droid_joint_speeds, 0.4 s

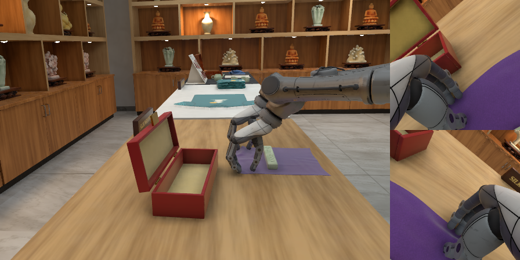R joints 76 32 -71 80 47 -72 70, 804 -54 816, 1 0 -100, 100 -3 1, 21, tips 15 32 134, 25 69 135, 7 69 135, -11 70 131. L joints 84 44 -79 63 -109 55 -137, 808 148 816, 0 0 -100, -100 3 0, 24, tips 15 -30 134, 25 -71 135, 6 -70 135, -11 -70 131. Torso joints 558. Base. Camera 868 1069 1165, 9 -96 -25, -100 -8 -3

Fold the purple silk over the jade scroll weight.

[-0.02, 0.03, 0.01, 0.08, -0.02, -0.03, 0.03, 0.91, -0.001, 0.009, 0.000, 0.001, -0.016, 0.000, 0.000, -0.016, 0.000, 0.000, -0.017, 0.000, 0.00, 0.04, -0.01, 0.09, -0.03, 0.01, 0.06, 0.87, -0.001, -0.008, 0.000, 0.000, 0.009, 0.000, 0.000, 0.013, 0.000, 0.000, 0.017, 0.000, 0.000, 0.000, 0.000, 0.000]
